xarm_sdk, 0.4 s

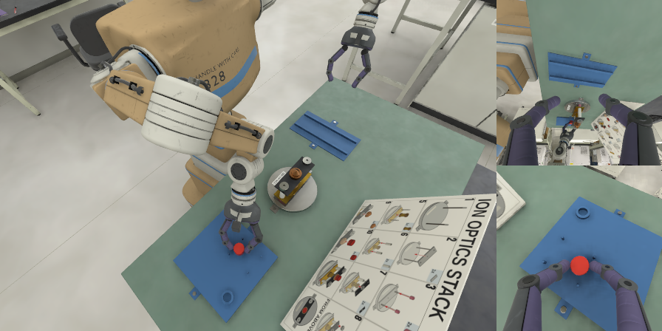R 394 -364 32, 24 -54 -81, -92 -40 0, 29, tips 0 -22 146, 0 24 147. L 388 232 171, 7 -50 -86, 99 15 0, 60, tips 0 39 146, 0 -38 146. Base. Camera 519 -442 663, -34 41 -85, 81 58 -5
right.set_servo_cartesian([394.4, -363.7, 31.8, -179.8, -36.0, -66.5])
right.set_gripper_position(199)
right.move_thumb(0.0, -22.5, 146.1)
right.move_index(0.0, 23.6, 147.0)
left.set_servo_cartesian([387.7, 231.8, 170.7, -179.8, 30.2, 98.8])
left.set_gripper_position(405)
left.move_thumb(0.0, 38.9, 146.4)
left.move_index(0.0, -37.7, 146.1)
base.move(0.0, 0.0, 0.0)

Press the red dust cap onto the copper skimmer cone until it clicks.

right.set_servo_cartesian([393.6, -363.7, 27.6, -179.7, -36.0, -66.6])
right.set_gripper_position(65)
right.move_thumb(0.0, -10.0, 142.4)
right.move_index(0.0, 6.1, 140.8)
left.set_servo_cartesian([387.5, 231.8, 170.9, -179.8, 30.1, 98.8])
left.set_gripper_position(406)
left.move_thumb(0.0, 38.6, 146.0)
left.move_index(0.0, -37.3, 146.2)
base.move(-0.1, -0.1, 0.0)
